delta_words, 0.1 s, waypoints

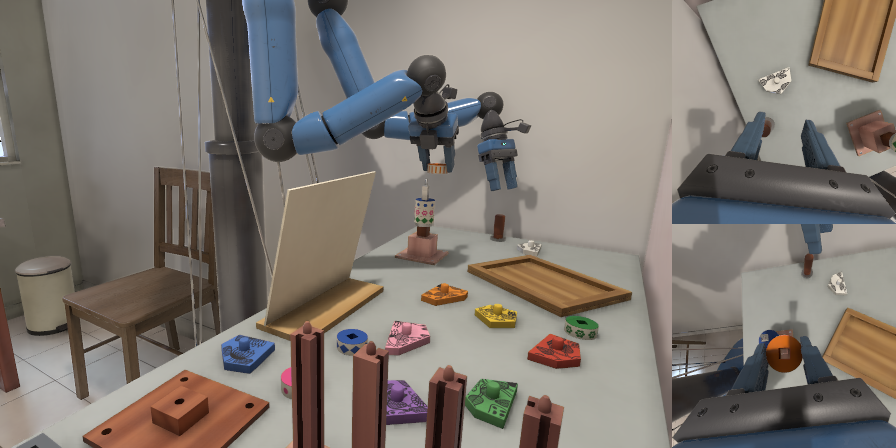R 236 106 991, 27 82 50, 87 0 -49, 45. L 456 180 1152, 16 94 -31, -89 0 -45, 52. Base. Camera 346, 0 24 97, 100 0 0

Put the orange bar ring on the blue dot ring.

R left 10 down 5 away 35 ccw 3 close 9 L right 1 down 1 B500500500
